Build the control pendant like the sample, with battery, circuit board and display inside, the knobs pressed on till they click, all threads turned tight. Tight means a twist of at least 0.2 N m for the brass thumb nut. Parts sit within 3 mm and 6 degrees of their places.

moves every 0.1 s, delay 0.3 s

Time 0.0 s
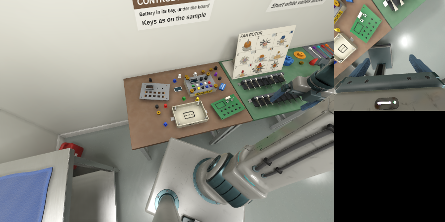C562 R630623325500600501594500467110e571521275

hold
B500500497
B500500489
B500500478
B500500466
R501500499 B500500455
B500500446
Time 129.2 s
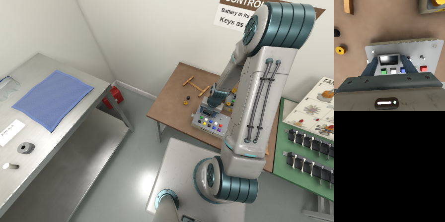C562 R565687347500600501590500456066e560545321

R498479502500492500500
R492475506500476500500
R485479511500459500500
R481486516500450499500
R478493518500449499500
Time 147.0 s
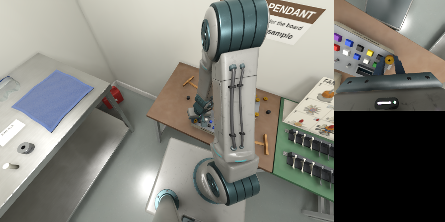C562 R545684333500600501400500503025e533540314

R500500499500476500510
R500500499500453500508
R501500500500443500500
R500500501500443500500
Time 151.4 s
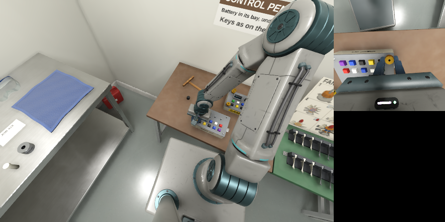C562 R545684333500600501419499558025e567541316

R501500500500556500500
R501500499500557500500
R501500499499557500500
R501500499499556500500
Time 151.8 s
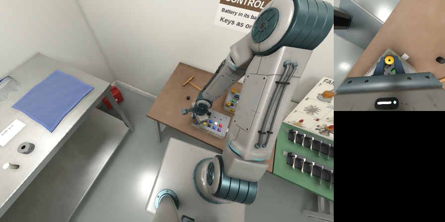C562 R545684333499600501487499599025e558540316

R501500499499556500500
R501500499499556499500
R501500499499556500500
R501500499500557500500
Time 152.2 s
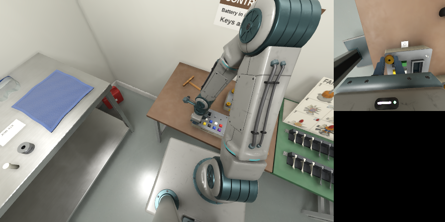C562 R545684333499600501564499577025e553539316

R500500499500557500500
R500500499500556500500
R500500499500556500500
R500500499500556500500
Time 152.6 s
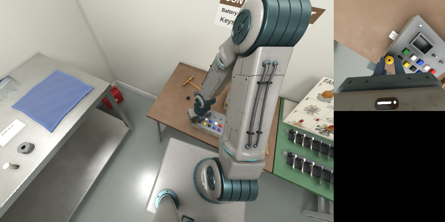C562 R545684333500600501600500505024e549539316

R500500499499556500500
R500500499500556500500
R500500499500556500500
R500500499500556500500
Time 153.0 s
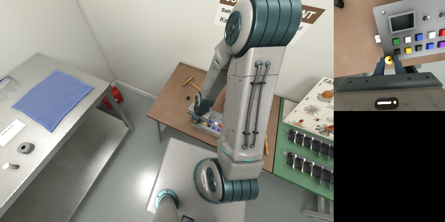C562 R545684333500600501572501431024e546539315

R500500499500556501500
R500500499500556501500
R500500499500556500500
R500500499500556500500e490501499
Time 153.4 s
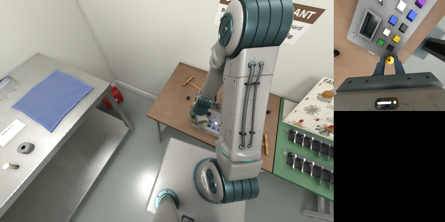C562 R545684333500600501498501400024e543539315

R500500499500556500500e490501499
R500500499500556500500
R500500499500556500500e483502499
R500500500500552500504e482502499
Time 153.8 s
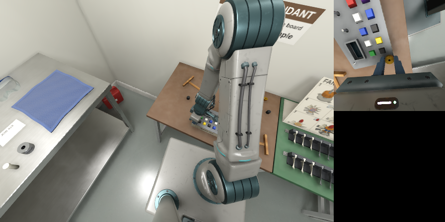C562 R545684333500600501426500433024e539539315

R500500500500533500500
R500500500500513500500
hold
hold
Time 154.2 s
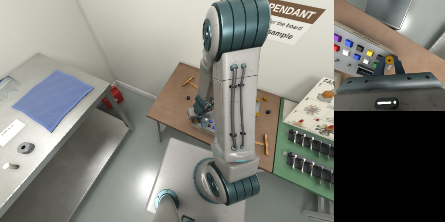C562 R545684333499600501400499503024e533540315

hold
hold
R500500500500477500510
R500500500500454500509
R501499500500444500500
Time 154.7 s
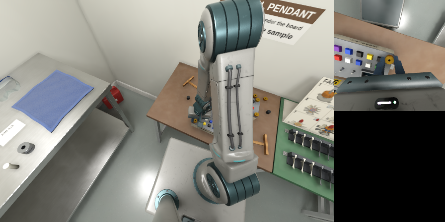C562 R545684333500600501400500508024e533540315

R500499500500444500500
R500500500500444500500
R500500500500444500500
R500500500500444500500
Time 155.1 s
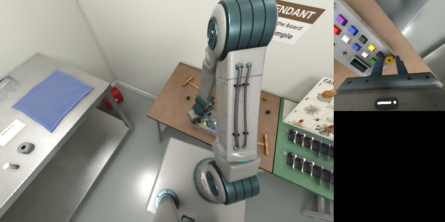C562 R545684333500600501420500440033e539539315

R500500500500444500500
R500500500500444500500
R500500500500444500500
R500500500500444499500
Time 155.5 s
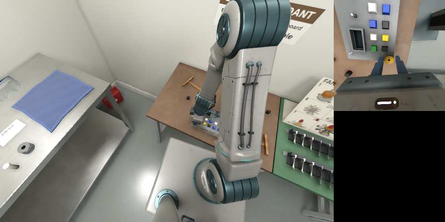C562 R545684333500600501490501401033e543539315

R500500500500444499500
R500500500500444500500
R501499500500444500500
R501499500500444500500
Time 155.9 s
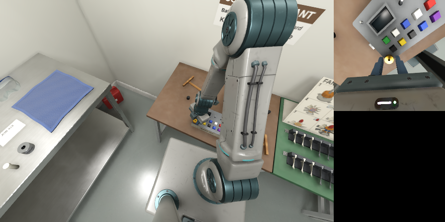C562 R545684333500600501566501425033e545539316

R500500500500444500500
R500500500500444500500
R500500500500444500500
R500500500500444499500
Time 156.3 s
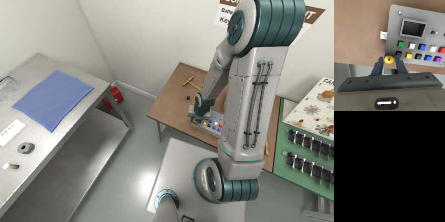C562 R546684333500600501600500497033e549539316

R500500500500444499500e511501501
R500500500500444500500
R501500500500444500500
R500500500500444500500
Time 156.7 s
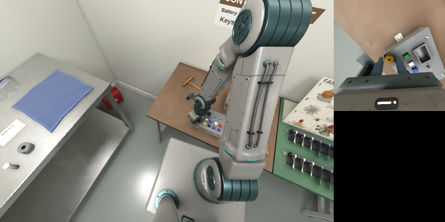C562 R545684333500600501570499571033e552539316

R499500500500444500500
R501500500500444500500
R501500500500444500500
R500499500500444500500
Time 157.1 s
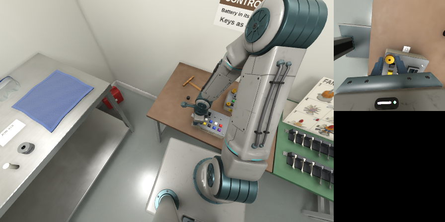C562 R545684333500600501496499600033e560540316

R500499500500444500500
R500500500500443500500
R500500500500443500500
R500500500500444500500
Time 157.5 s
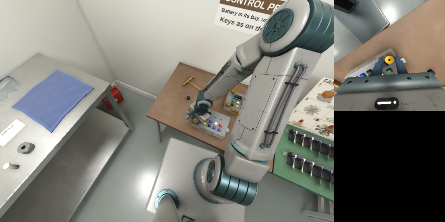C562 R546684333500600501424499565033e570542316

R500500500500448500500
R500500500500466500500
hold
hold
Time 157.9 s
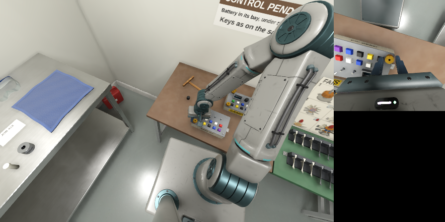C562 R546684333500600501400500491033e577544316

hold
R500500500500522500482
R500500500500544500500
R500500500500554500500
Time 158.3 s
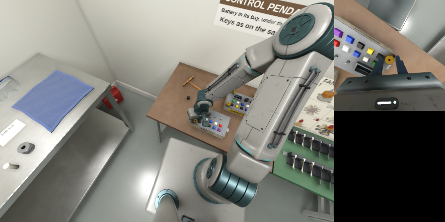C562 R546684333500600501402500480033e577545316

R500500500500555500500
R500500500500555500500
R500500500500555500500
R500500500500555500500
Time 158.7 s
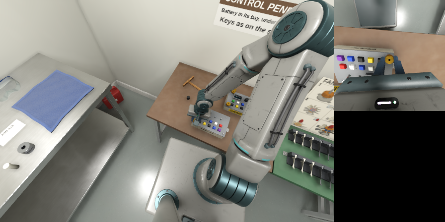C562 R545684333500600501412499547023e572543317

R500500500500555499500
R501500499500555499500
R501500499500555500500
R501500499500555500500
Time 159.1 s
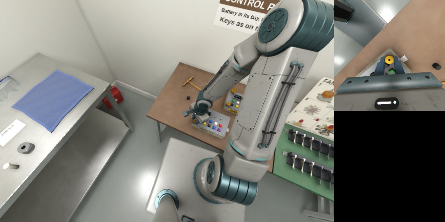C562 R545684333500600501472499596023e562541316

R501500499500554500500
R500500499500554500500
R500500499500555500490
R500500499499555500500
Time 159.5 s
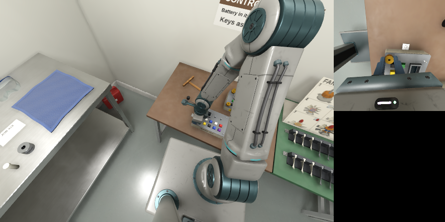C562 R545684333500600501549499587023e555539316

R500500499499554500500
R500500499500554500500
R500500499500555500500
R500500499500555500500
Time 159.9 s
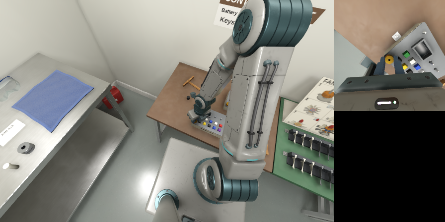C562 R545684333500600501597500526023e550539316

R500500499500554500500
R500500499500554500500
R500500499500554501500
R500500499500554501500
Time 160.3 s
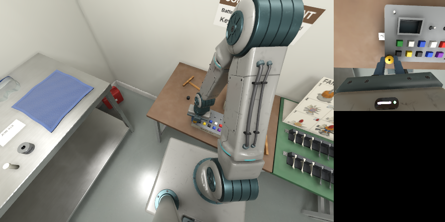C562 R545684333500600501586500449023e547539316

R500500499500554500500
R500500499500554500500
R500500499500553500500
R500500499500545500500
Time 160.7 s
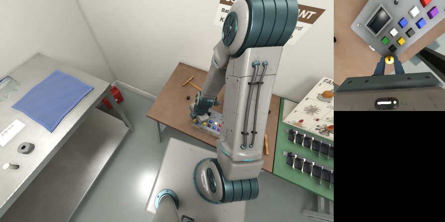C562 R545684333500600501524501403023e544539315

R500500499500536500500
R500500499500531500500
R500500499500529500500
R500500499500529500500
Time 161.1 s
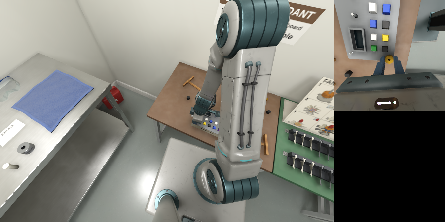C562 R545684333500600501459501409023e542539315

R500500499500529500500
R500500499500530500500
R500500499500530500500
R500500499500530500500
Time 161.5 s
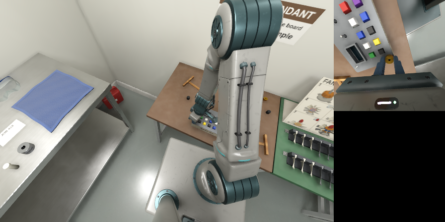C562 R545684333500600501424500435023e539540315

R500500500500529500500e496500499
R500500500500529500500
R500500500500530500500
R500500500500531500500
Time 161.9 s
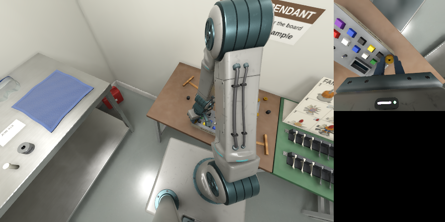C562 R545684333500600501404500473023e536540315

R500500500500496500500
hold
hold
hold
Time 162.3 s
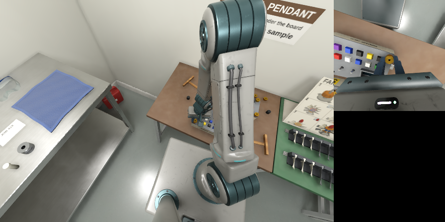C562 R545684333500600501400500500023e534540315

hold
R500500500500510500500
R500500500500521500500
R500500500500523500500
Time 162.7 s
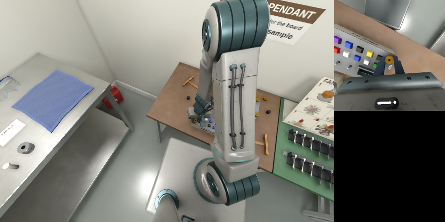C562 R545684333500600501400500492023e535540315

R500500500500519500500
R500500500500511500500
R500500500500505500500
hold
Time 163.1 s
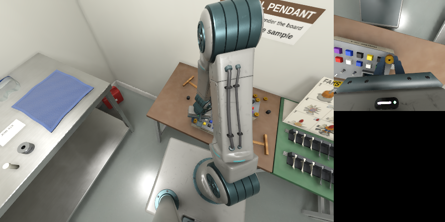C562 R545684333500600500402499518023e532540314

hold
R500500500500502500510
hold
hold
hold
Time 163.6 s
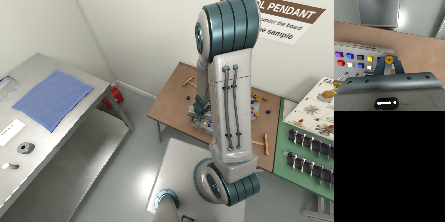C562 R545684333500600500402499521023e531541314

hold
hold
R502487500500498500500
R506474502500494500500
R519472507500485500500
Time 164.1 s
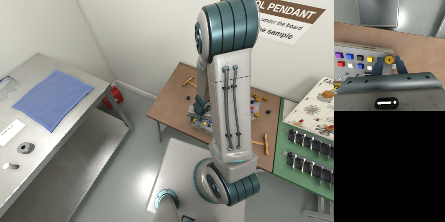C562 R545684333500600500403499522033e531541314

R535479513500476500500
R547490517500472500500
R549497518500471500500
R549502518500471500500
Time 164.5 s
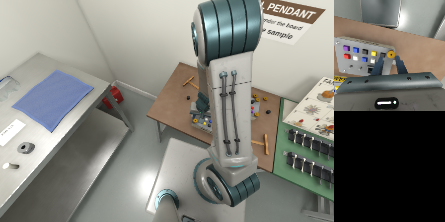C562 R551675335500600501400500508033e532535308

R550502519500471500500
R550502519500470500500
R549502518500470499500
R549502518500471499500
